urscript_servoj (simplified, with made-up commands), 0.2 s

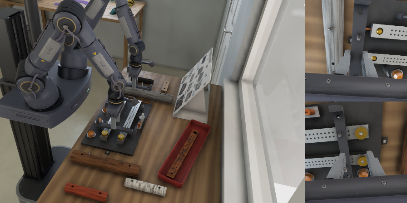R joints -21 39 -12 117 -24 31 33, 394 -130 99, 0 0 -100, 0 -100 0, 42. L joints -14 33 -19 120 -20 29 16, 389 212 100, 0 0 -100, 0 -100 0, 22. Torso joints 576. Base. Camera 686 -1027 910, -12 80 -58, 97 21 9
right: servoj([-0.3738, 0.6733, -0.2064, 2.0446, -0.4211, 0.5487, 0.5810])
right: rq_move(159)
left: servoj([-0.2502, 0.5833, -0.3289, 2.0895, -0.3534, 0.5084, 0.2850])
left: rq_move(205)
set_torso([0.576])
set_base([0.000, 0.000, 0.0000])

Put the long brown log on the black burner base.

right: servoj([-0.2312, 0.5679, -0.2107, 2.0512, -0.4336, 0.5997, 0.4214])
right: rq_move(98)
left: servoj([-0.3816, 0.6223, -0.3154, 2.0815, -0.3265, 0.5244, 0.4064])
left: rq_move(255)
